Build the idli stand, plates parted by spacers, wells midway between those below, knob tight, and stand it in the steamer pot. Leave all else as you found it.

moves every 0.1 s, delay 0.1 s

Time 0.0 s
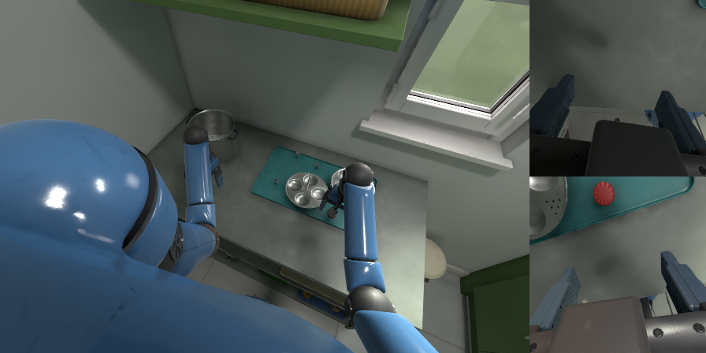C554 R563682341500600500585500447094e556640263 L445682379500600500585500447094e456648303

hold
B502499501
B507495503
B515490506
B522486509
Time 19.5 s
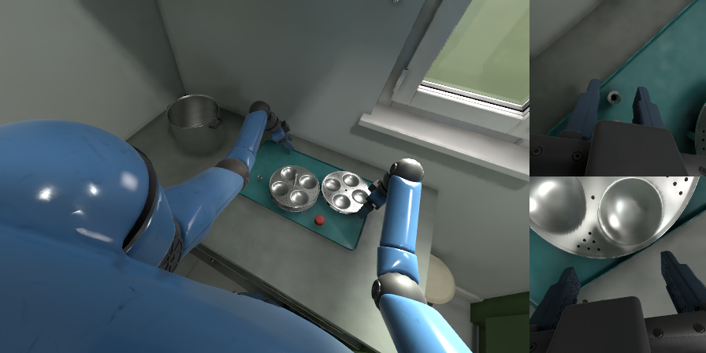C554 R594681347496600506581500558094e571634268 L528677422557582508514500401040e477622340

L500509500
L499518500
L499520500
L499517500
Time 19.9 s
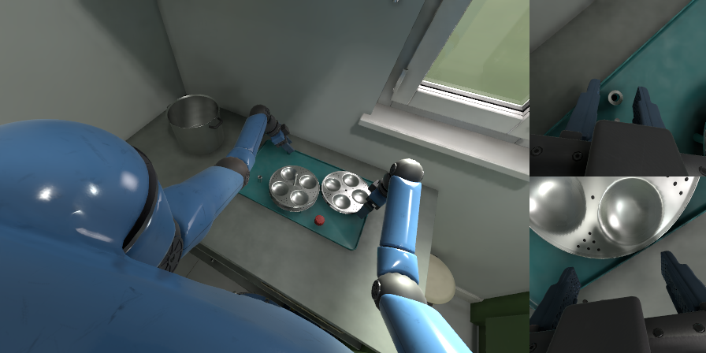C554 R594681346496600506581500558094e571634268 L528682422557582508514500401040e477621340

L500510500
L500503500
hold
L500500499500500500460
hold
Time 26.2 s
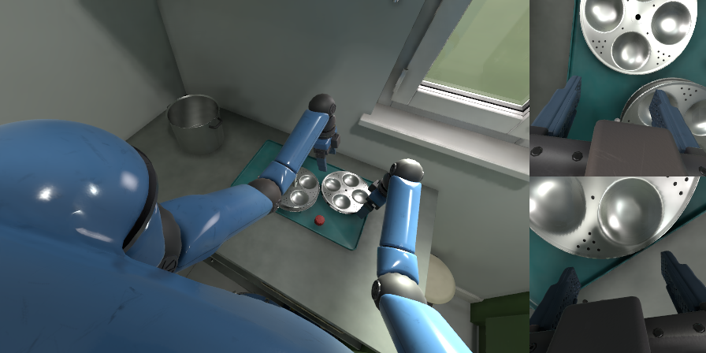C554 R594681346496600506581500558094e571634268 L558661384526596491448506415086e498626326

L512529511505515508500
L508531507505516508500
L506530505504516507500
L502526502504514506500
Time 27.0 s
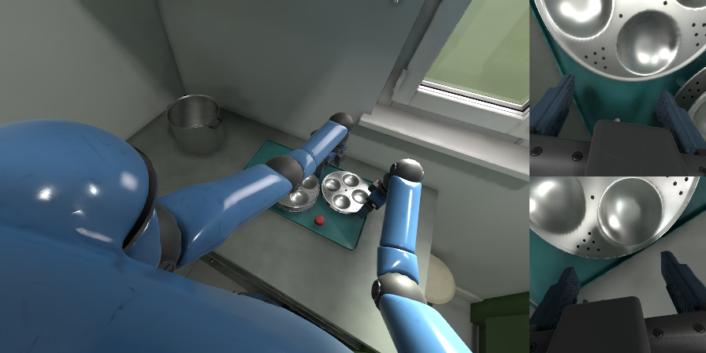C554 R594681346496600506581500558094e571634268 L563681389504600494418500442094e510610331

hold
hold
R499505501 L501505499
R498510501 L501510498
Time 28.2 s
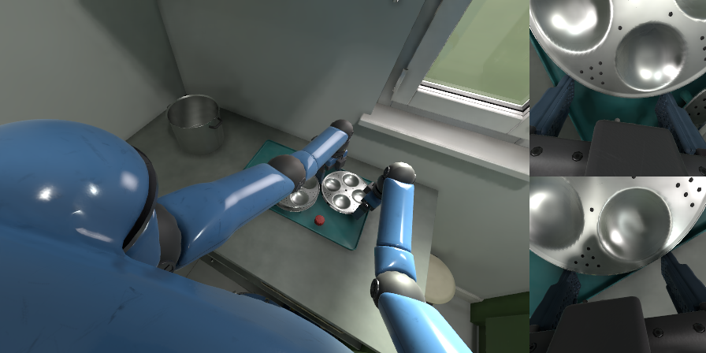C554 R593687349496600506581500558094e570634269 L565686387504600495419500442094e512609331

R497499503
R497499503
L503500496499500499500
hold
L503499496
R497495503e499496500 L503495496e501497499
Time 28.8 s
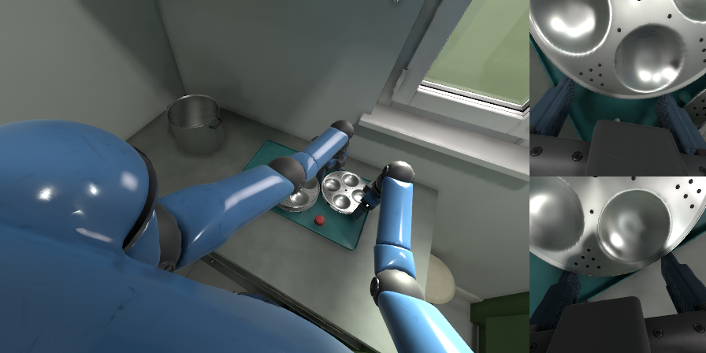C554 R592687349496600505581500558094e570633270 L565686387503600495419500442094e512610331

R497488503e499489500 L503489496e501489500
R497480503e499482501 L503481496e501482500
R496474503e499479501 L503475496e500481499
R496471503e499479501 L503473496e500482498
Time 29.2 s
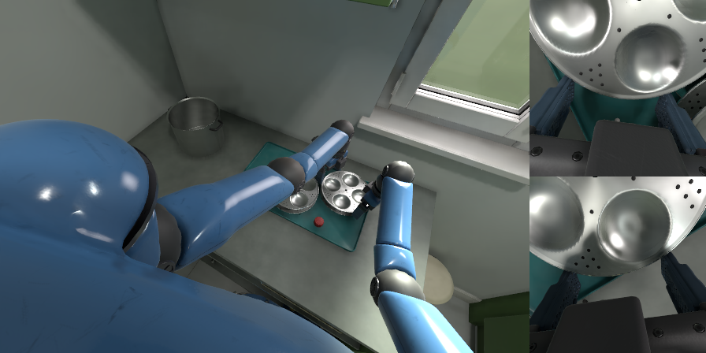C554 R592686349496600505581500558094e570633270 L565686387503600495419500442094e511610330

R497475503e499480500 L503477496e500482499
R497479503e499480500 L503480496e500481499
R497480503e499480500 L503480496e501480499
R497479503e499480500 L503480496e501480499
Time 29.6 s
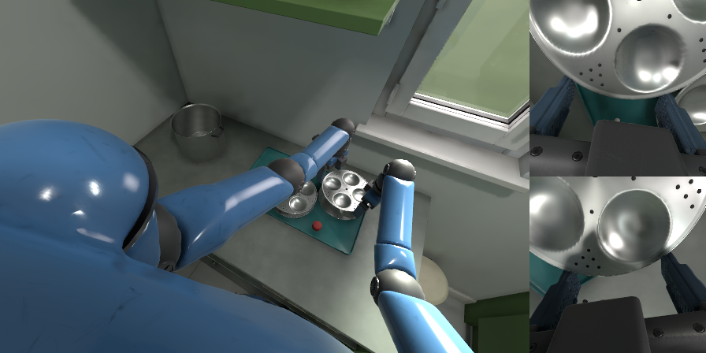C554 R592685349497600505581500558094e570632270 L565684387503600495419500442094e511610330

R497479503e499480500 L503481496e501480500
R497480503e499480500 L503481496e501480500
R496482503e499481500 L503483496e501479500
R497487503e499482500 L503488496e502479501
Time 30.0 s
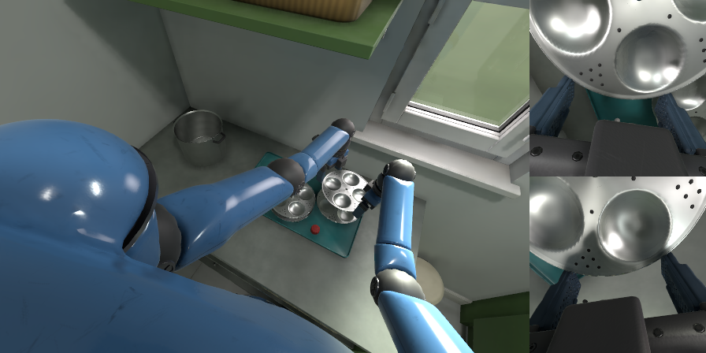C554 R593685349496600505581500558094e570633270 L565685387503600495419500442094e511611330

R497494503 Le501488500
L503499496
hold
hold
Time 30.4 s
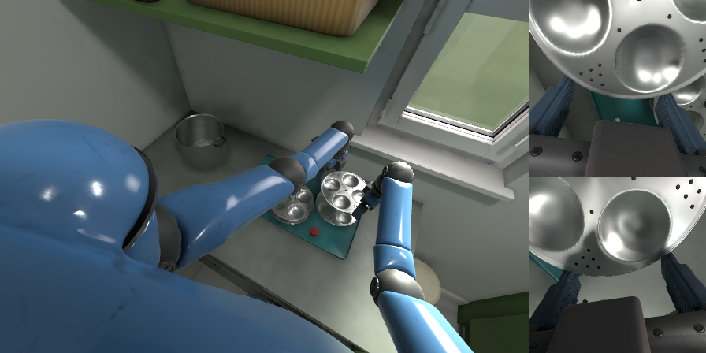C554 R592687349496600505581500558094e570633270 L565687387503600495419500442094e512610331

hold
R484492503 L490494497
R469487504 L476489497
R458487504 L464488497
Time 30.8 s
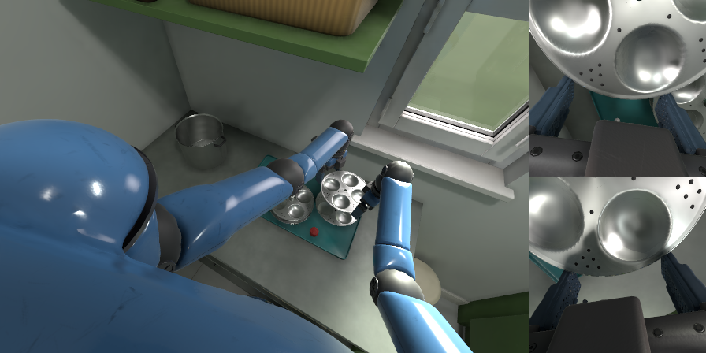C554 R588685349496600505581500558094e567634269 L561685387503600495419500442094e506618328

R452487504 L457488497
R449489504 L455491496
R450490504 L455493496
R450492504 L456495496
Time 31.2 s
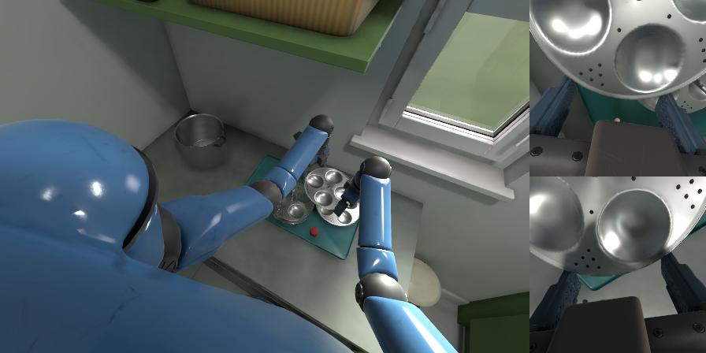C554 R570681349497600504581500558094e559636268 L542680387504600496419501442094e494631323

R450494503 L456497496
R451497503 L456499496
R454499503 L459501495498499500500
R463501503 L469504495
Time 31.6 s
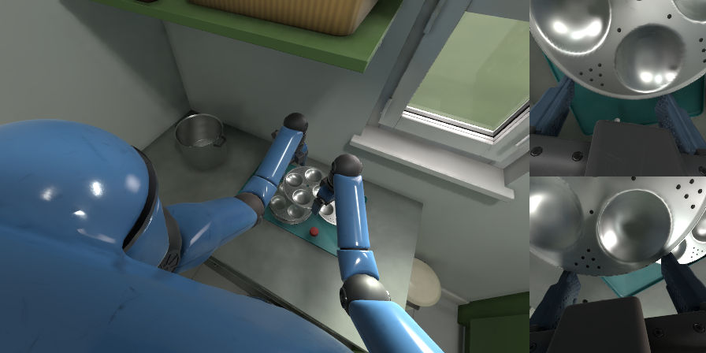C554 R552680349497600504581500558094e553637268 L524679387504600496419501442094e485636320

R474502503 L480505496
R486500503 L491503496
hold
R497498504
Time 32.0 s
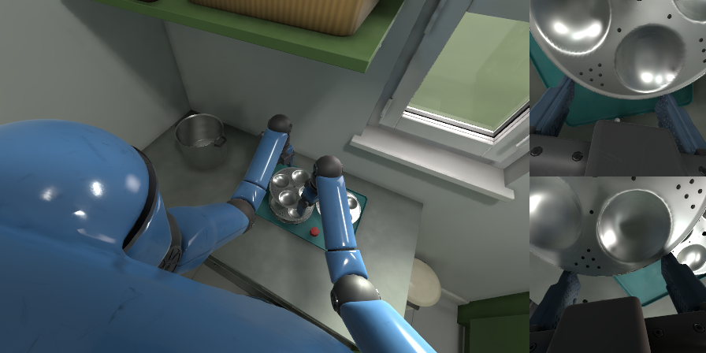C554 R541681349497600504581500558094e549637268 L514681387504600496419501441094e481639318

hold
hold
R496502503 L502504496
R497507503 L502509496
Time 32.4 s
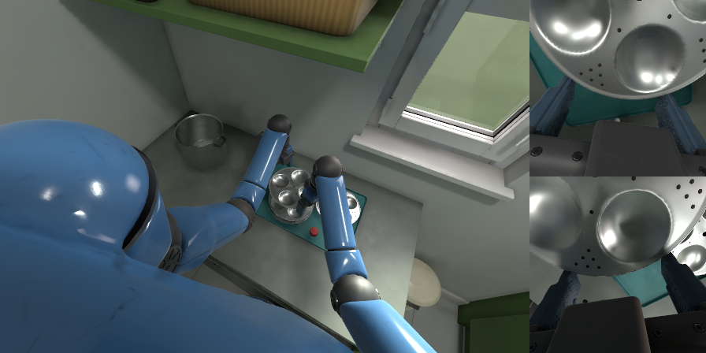C554 R541681349496600504581501558094e548637268 L513681387504600496419501441094e480639318

R497508504 L503511496
R497507504 L503510497
R497508504 L502510496
R497510503 L502513496
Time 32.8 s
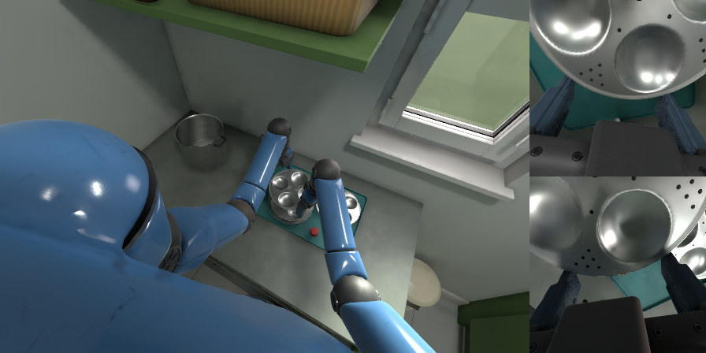C554 R541685349496600504581501558094e548637267 L513685387504600496419500441094e480639317

R496516503 L502519496
R496520503 L502523496
R497518503 L502520496
R497512503 L502515497
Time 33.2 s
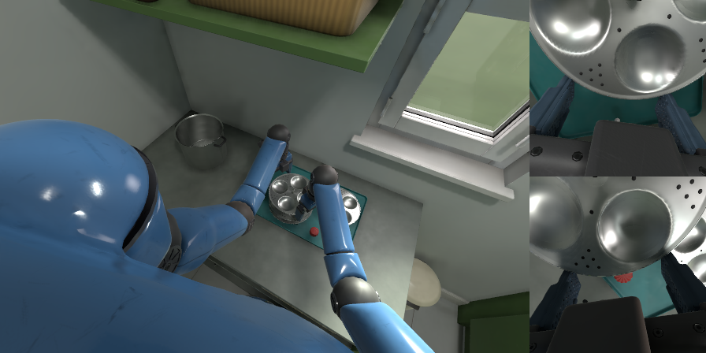C554 R541693349496600504581501558094e549637267 L513692387504600496419500441094e480640316

R499505501 L501508499
R501500498 L499502502
R504499494 L495499506
R506500490 L493499509
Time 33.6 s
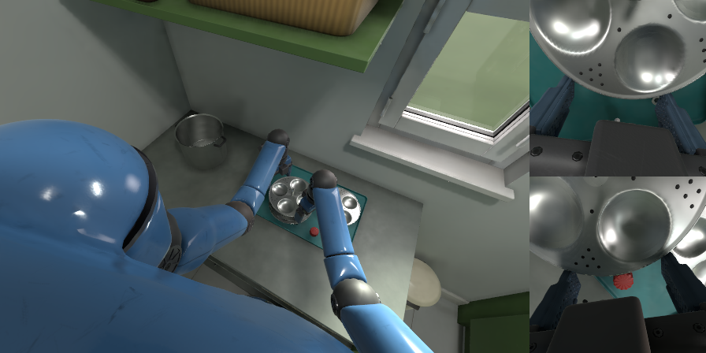C554 R541696349496600505581500558094e549638266 L513697387504600495419500441094e480640317

R504500493 L495500506
hold
R501500500
hold
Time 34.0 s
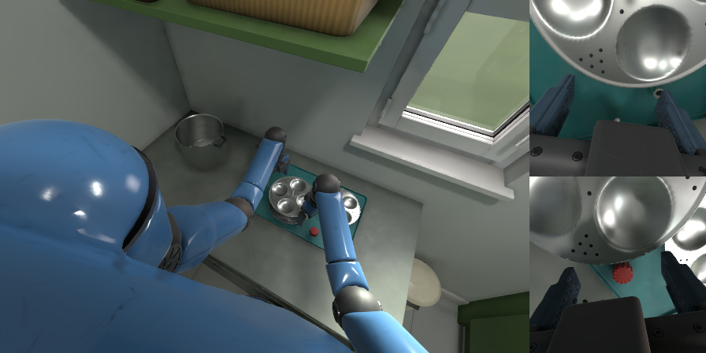C554 R543697346496600506581500558094e550640263 L511697390504600494419500441094e479639319

L500499500
hold
hold
L500499500
hold
L500499500
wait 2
R513502499 L492504498497496496500
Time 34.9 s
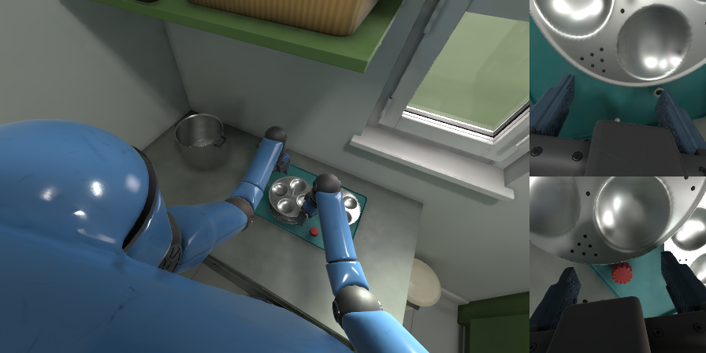C554 R543697346496600506581500558094e550640263 L511696390504600494419500441094e479639319

R527506499 L483508495493491493500
R537508499499500499500 L479510492491489492500
R544509500 L479511490491489491460
R547509500 L480511489491490491460
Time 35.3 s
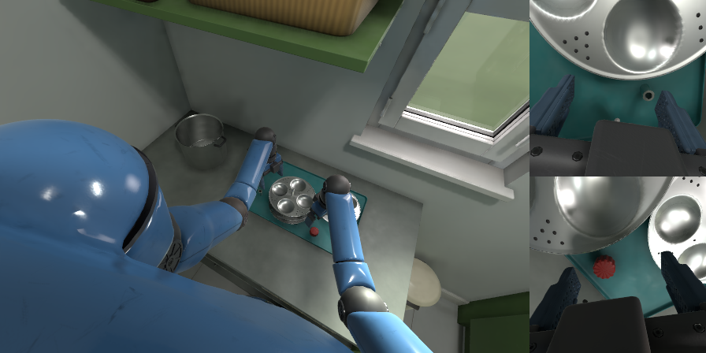C554 R553699346496600505581500558094e553640263 L505699388514598487426501432094e475639319

R547510499 L481510489491490491460
R547510500499500499500 L483508491492491492500
R547509500 L486506493494493495460
R544510500 L493503496497496497463
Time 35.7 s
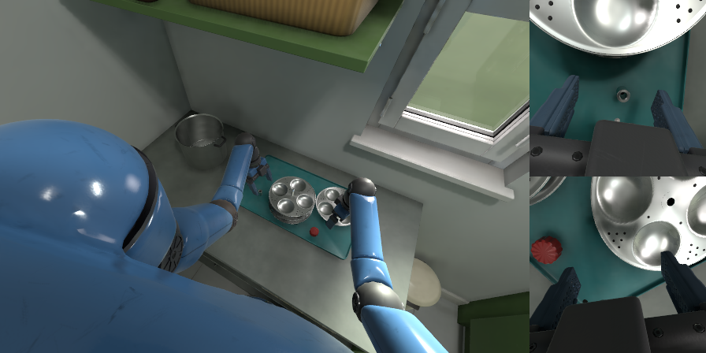C554 R577704346497600504581500559094e564637266 L496704383531592477439501421070e467641318

R539511500500501499500 L498501498499499499500
R530509500499501499500
R520506500
R509503499
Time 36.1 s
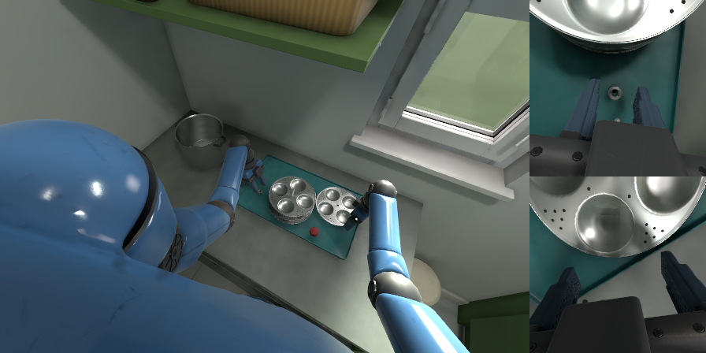C554 R591708346497600503582500558094e569633270 L495705383533591476440500420040e466641318

hold
hold
R500500500
R500500500
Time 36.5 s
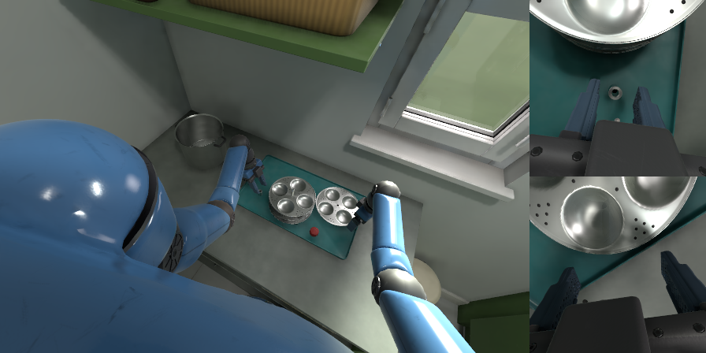C554 R594709346498600503582500558094e571633270 L495705383533591476440500420040e466641318

L500501500
L500509500
L500516501
L500519501
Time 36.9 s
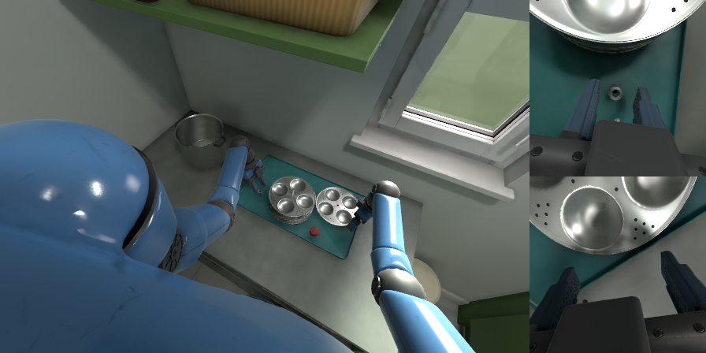C554 R594709346498600503582500558094e571633270 L495706383533591476440500420040e466641318

L500517500
L500510500
hold
hold
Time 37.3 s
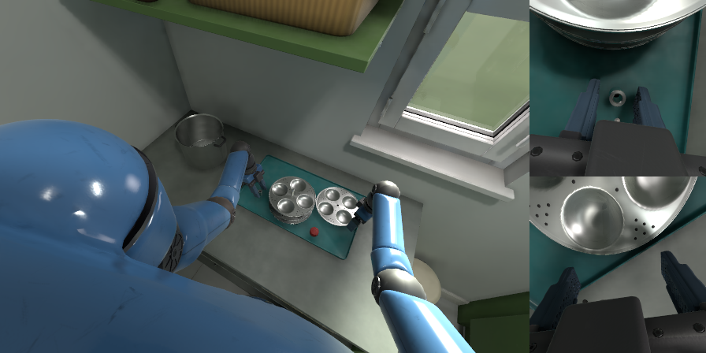C554 R594709346498600503582500558094e571633270 L495713383533591476440500420040e467640320

L500499499500500500460
hold
hold
hold
hold
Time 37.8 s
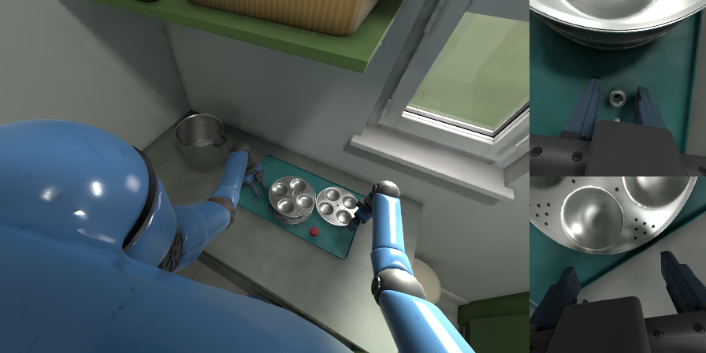C554 R594709346498600503582500558094e571633270 L495713383533591476440500420031e467640320

hold
hold
hold
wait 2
L501485499501496500500
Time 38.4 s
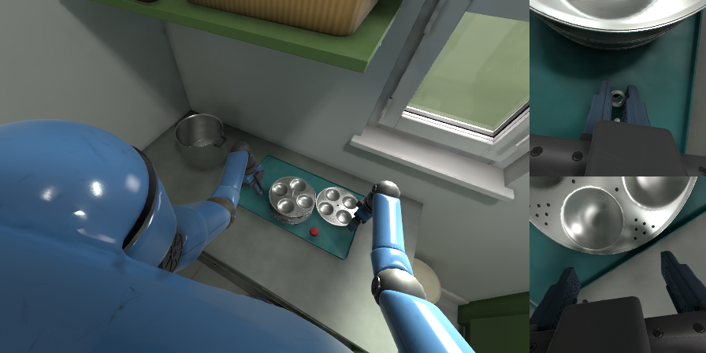C554 R594709346498600503582500558094e571633270 L495713383533591476440500420017e467640320

L503468499501492501500
L508458496501490501500
L514452492500488501500
L521452489500486500500
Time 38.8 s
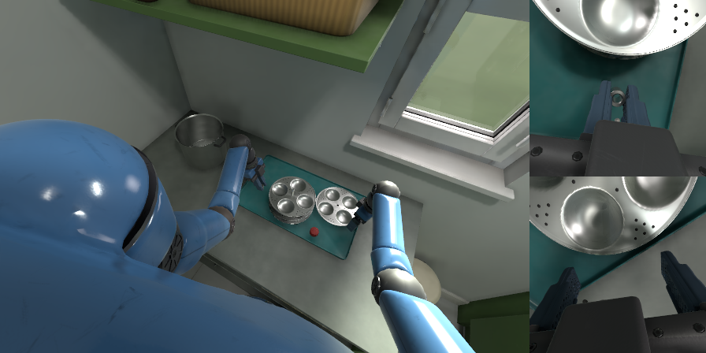C554 R594709346498600503582500558094e571633270 L498696381534592483453501412017e467644312

L527456486500486500500
L534463483499486499500
L539469482499486499500
L542478481499487499500
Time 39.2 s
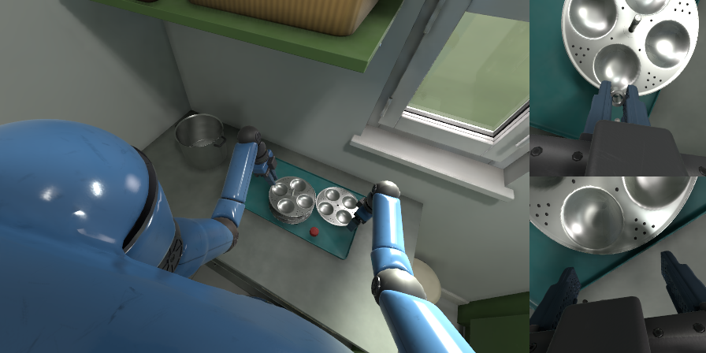C554 R594709346498600503582500558094e571633270 L510681375537592490471501404017e469646307

L543487481499488498500
L534495486499491498500
L523499491499494499500
L511500496
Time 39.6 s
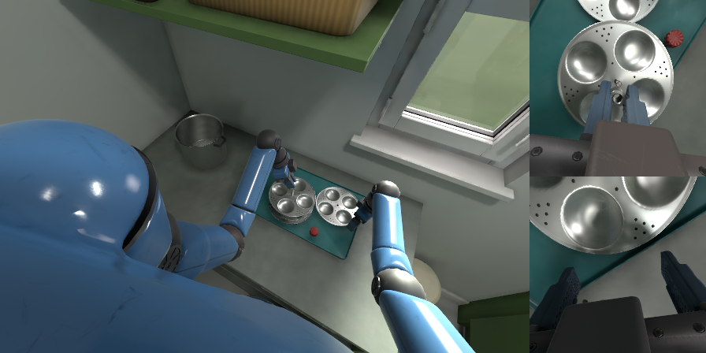C554 R594709346498600503582500558094e570633270 L527676369540592495487500401017e473648302

L503500499500499499500
hold
hold
L499503499
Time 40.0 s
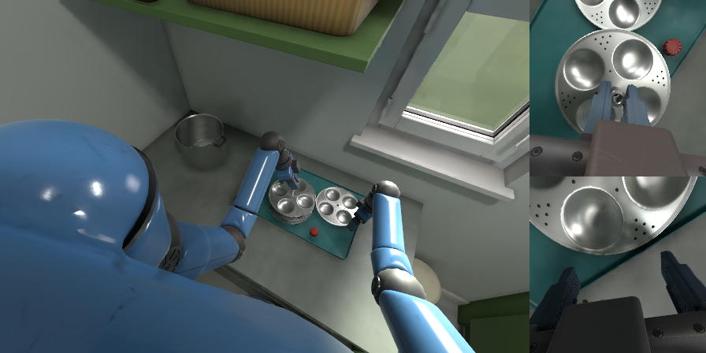C554 R594709346498600503582500558094e571633270 L529676368541591495488500401017e474648301

L499507499
L499510500
L499511500
L499517500
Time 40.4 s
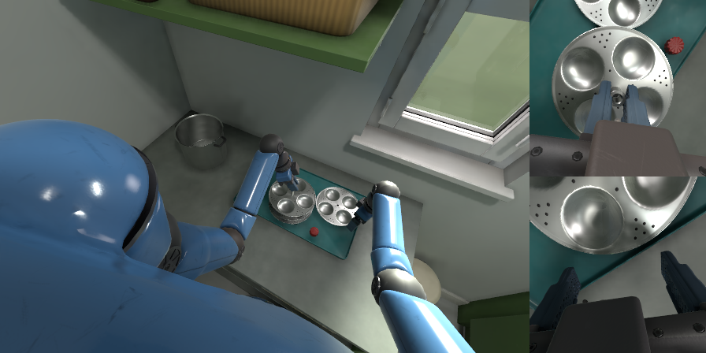C554 R594709346498600503582500558094e571633270 L528680368541591495488500401017e473648301

L500522500
L500520500
L500515500500500500523
L500509499
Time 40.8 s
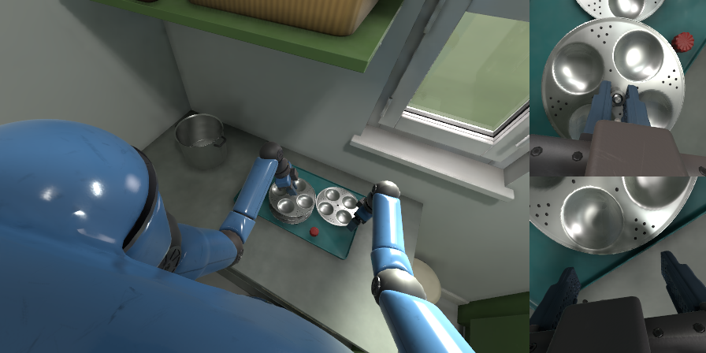C554 R594709346498600503582500558094e571633270 L528688368541591495488500401017e473649299

hold
hold
hold
hold
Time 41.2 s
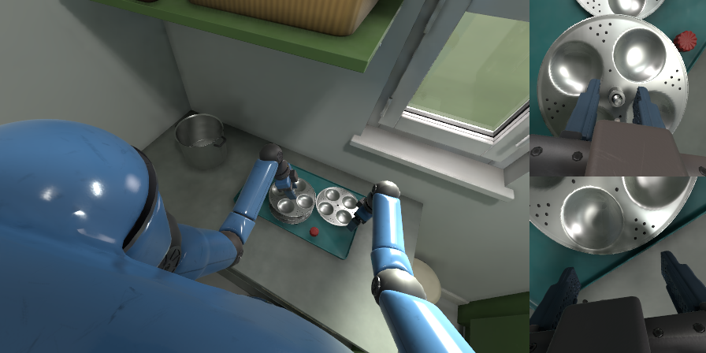C554 R594709346498600503582500558094e571633270 L528690368541591495488500401040e473649299

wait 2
R500485500 L513494500501504502500
R500470500 L527488500503508504500
R501460500 L535486504504512505500
R501454500 L535487508504515506540
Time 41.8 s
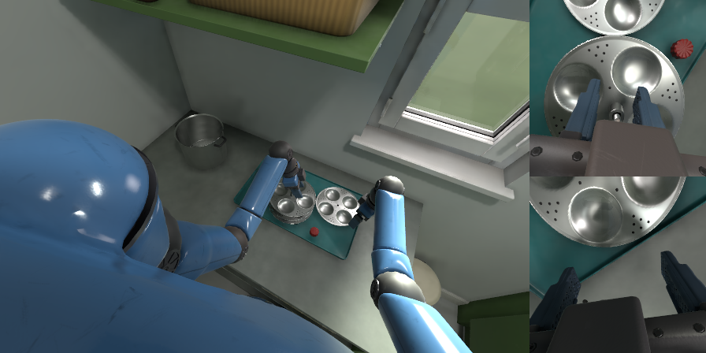C554 R594700346498600503582500558094e570634269 L536687368536593494480502402040e476648301

R500452500 L530488513504517506540
R500455500 L524490517504517506540
R500466501 L519492520504516506540
R500477501 L517493520505517506540
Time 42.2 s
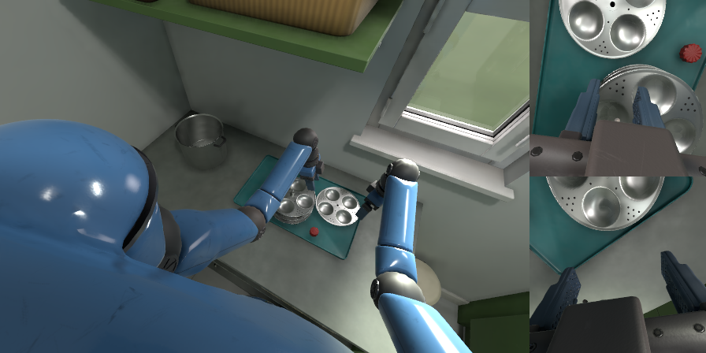C554 R594680346498600503582500558094e570634269 L549682374526596492455504411040e488640313

R500488500 L517493519505517506540
L518493518504517506540
L518492518503517507540
L518492517503517507536
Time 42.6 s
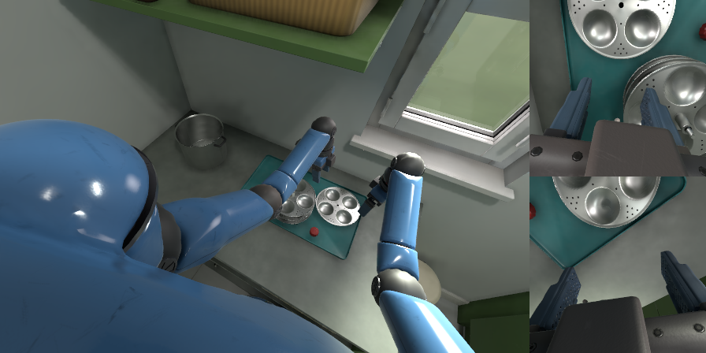C554 R594676346498600503582500558094e571633270 L557679384512599492430503428072e502624325

L517493514503515505500
L514494511503511504500
L508495506502506503500
hold
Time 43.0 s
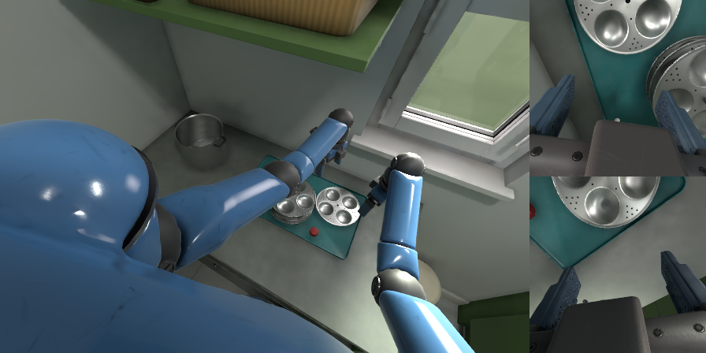C554 R594676346498600503582500558094e570633270 L563676389504600495419500442094e510611331

hold
hold
L500500500
hold
R500503500e499504500 L500503500e500504500
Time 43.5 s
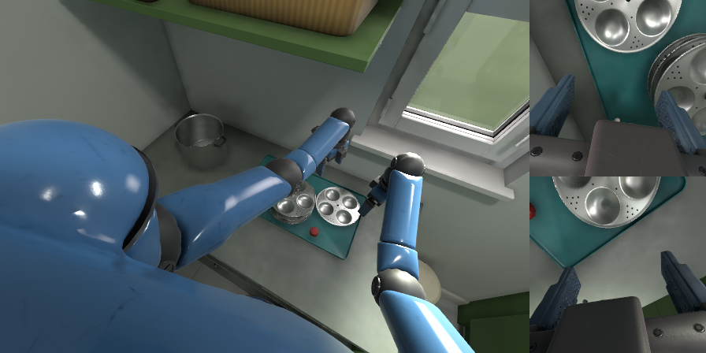C554 R594676346498600503582500558094e571633270 L563676389504600495419500442094e510611331

R500510499e499511500 L500510499e500510500
R499516499e499517499 L500517499e500517500
R500521500e499520499 L500522500e500519501
R500525501e500521499 L500525500e500519501
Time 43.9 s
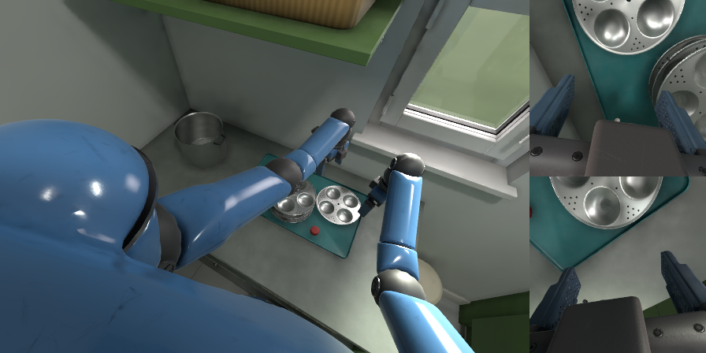C554 R594676346498600503582500558094e571633270 L564677389504600495419500442094e510611331

R500524500e500521499 L500523500e500519501
R500521499e500520499 L500520500e500520501
R500519500e500520500 L500518500e500520500
R500518500e500520500 L500518500e500520500
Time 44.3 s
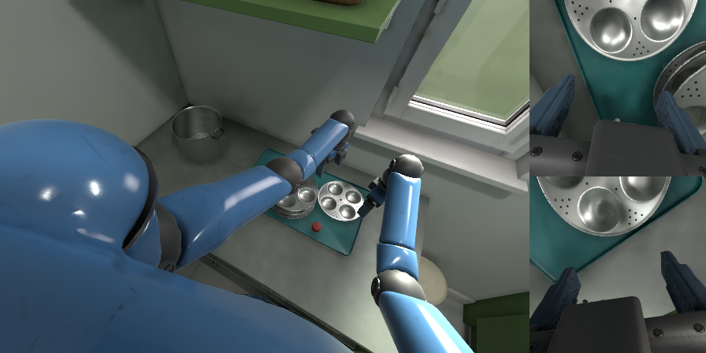C554 R594678346498600503582500558094e570633270 L563678389504600495419500442094e510611331

R500518500e500520500 L500519500e500520500
R500519500e500520500 L500520500e500520500
R500519500e500521500 L500520500e499521500
R499520500e500521500 L500520500e499522500
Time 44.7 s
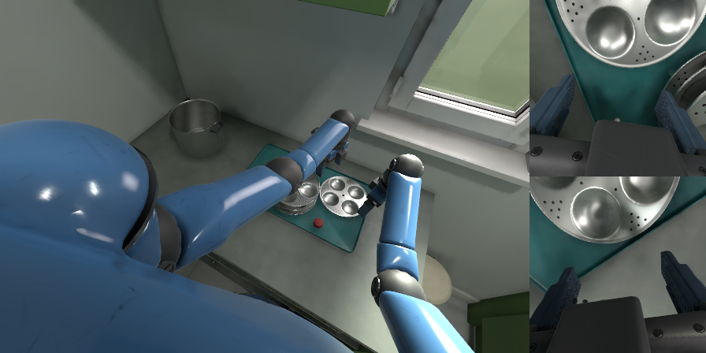C554 R594678346498600503582500558094e571633270 L564678389504600495419500442094e510611331

R499519499e500521500 L500519499e499521500
R500515499e500520500 L499515499e499521500
R500509500e500515501 L500509500e499516500
R500503500 L500503500
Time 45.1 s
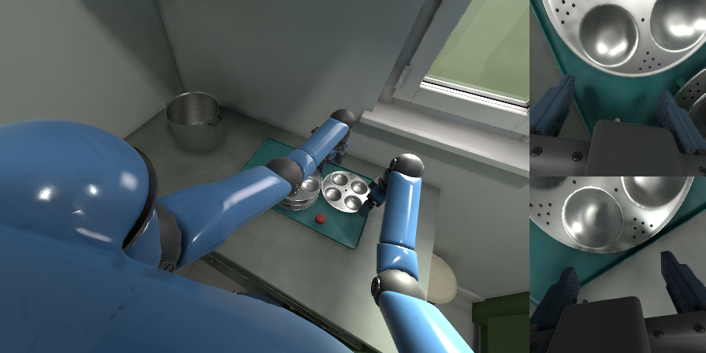C554 R594677346498600503582500558094e570633270 L564677389504600495419500442094e510611331

hold
hold
hold
hold
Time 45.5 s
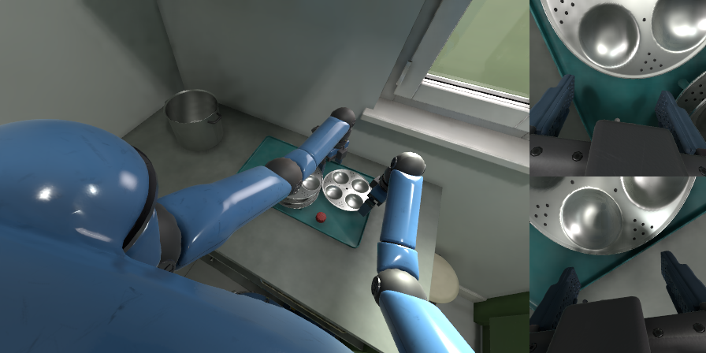C554 R594676346498600503582500558094e571633270 L564676389504600495419500442094e510611331

R499507501 L500507499
R499513502 L501514498
R499514502 L501516497
R499512501 L501514498
